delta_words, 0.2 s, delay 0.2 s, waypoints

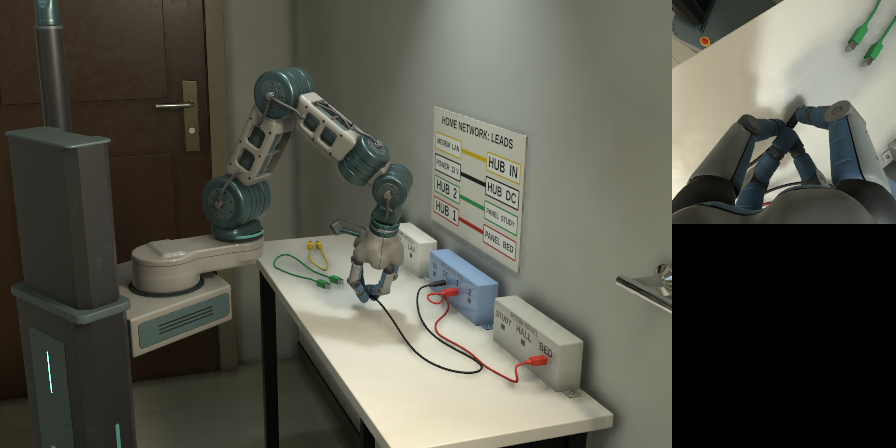R 67 621 1633, -16 95 26, 86 1 51, 3, tips 0 -10 158, 35 0 158, 0 11 158, 8 0 143. Base. Camera 666, 0 28 96, 100 0 0

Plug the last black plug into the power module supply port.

R down 1 tipaway 0 close 2t500505498i494500499m500491496r500500500 B500500500
